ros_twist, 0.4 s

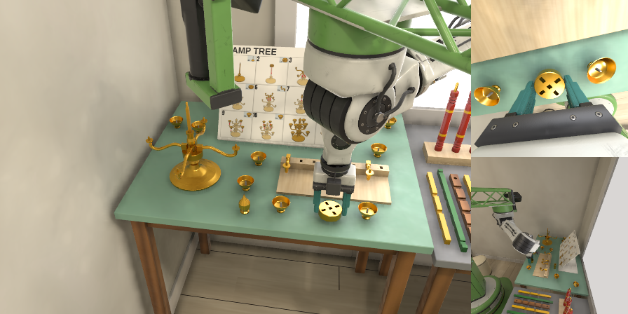R 475 -124 32, 0 -1 -100, -64 -77 1, 57. Base. Camera -120 425 765, 73 -36 -59, -47 -88 -4

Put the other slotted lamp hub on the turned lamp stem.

twist: {linear: {x: 0.121, y: 0.089, z: 0.153}, angular: {x: 0.00, y: 0.00, z: 0.00}}
gripper: {position: 0.047}
cmd_vel: {linear: {x: 0.000, y: 0.000}, angular: {z: 0.000}}
